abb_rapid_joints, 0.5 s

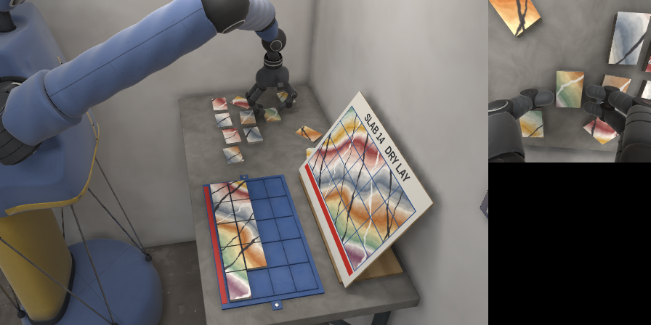R joints 119 -2 -123 91 -55 28 -4, 748 180 867, -1 1 -100, -99 -13 0, 48, tips 0 -36 159, 15 35 160, -15 35 160. Torso joints 556. Base. Camera 539 -1137 1810, 6 74 -66, 100 -10 -1
MoveAbsJ [118.6,-2.1,-123.0,90.6,-55.1,28.2,-4.1], vmax, fine, tool0;
g_MoveTo 48.3;
Set_thumb [0.0,-36.3,158.7];
Set_index [15.2,34.5,160.1];
Set_middle [-15.2,34.6,160.0];
Set_torso [555.6];
Set_base [0.0,0.0,0.0];

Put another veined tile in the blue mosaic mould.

MoveAbsJ [117.5,-2.2,-123.4,90.9,-54.5,26.5,-4.3], vmax, fine, tool0;
Set_thumb [0.0,-35.9,159.0];
Set_index [15.2,34.5,160.0];
Set_middle [-15.2,34.5,159.9];
Set_base [0.0,-0.1,0.0];
